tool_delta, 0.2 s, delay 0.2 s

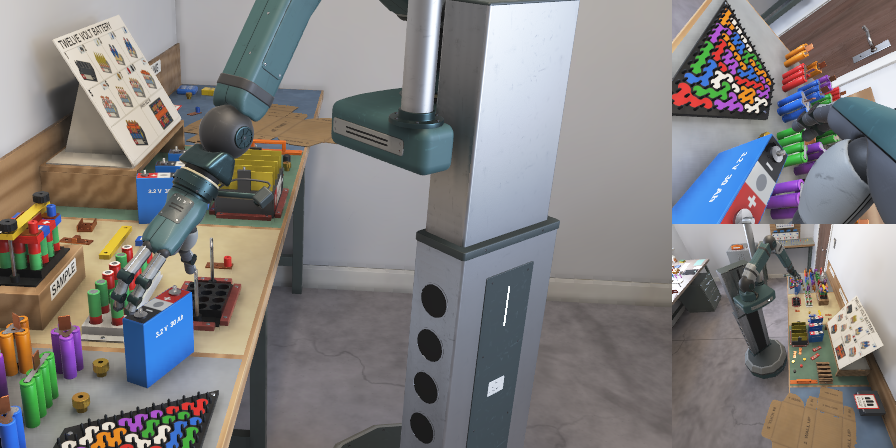R -225 489 951, -24 97 7, -41 -3 -91, 96, tips 15 -25 115, 21 119 116, 4 120 118. Base. Camera 1431, 1 37 93, 100 -4 0

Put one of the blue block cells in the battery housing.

R508499528500500501500t500500500i500500500m500500500 B500500500
